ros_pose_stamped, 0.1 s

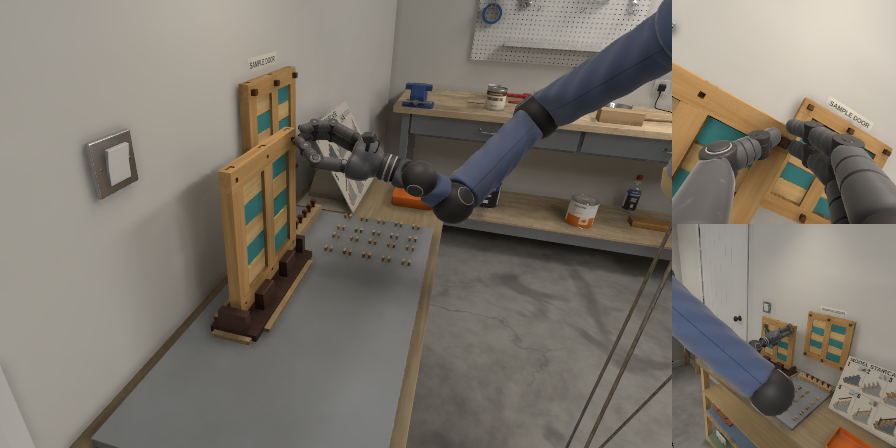R 815 -256 346, 98 0 22, -10 -89 44, 6, tips 0 -15 176, 15 11 177, -15 14 178. Base. Camera 492 643 637, 23 -85 -46, -96 -28 4
pose: {position: {x: 0.8150, y: -0.2555, z: 0.3461}, orientation: {x: 0.609, y: 0.144, z: 0.759, w: 0.181}}
gripper: {position: 0.0058}
thumb: {thumb_x: 0.0000, thumb_y: -0.0153, thumb_z: 0.1764}
index: {index_x: 0.0152, index_y: 0.0115, index_z: 0.1772}
middle: {middle_x: -0.0152, middle_y: 0.0144, middle_z: 0.1782}
base: {forward: 0.0000, left: 0.0000, turn_left: 0.000}

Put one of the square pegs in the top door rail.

pose: {position: {x: 0.8159, y: -0.2562, z: 0.3464}, orientation: {x: 0.610, y: 0.144, z: 0.758, w: 0.181}}
gripper: {position: 0.0000}
thumb: {thumb_x: 0.0000, thumb_y: -0.0103, thumb_z: 0.1749}
index: {index_x: 0.0152, index_y: 0.0104, index_z: 0.1771}
middle: {middle_x: -0.0152, middle_y: 0.0099, middle_z: 0.1763}
base: {forward: 0.0000, left: -0.0001, turn_left: 0.000}
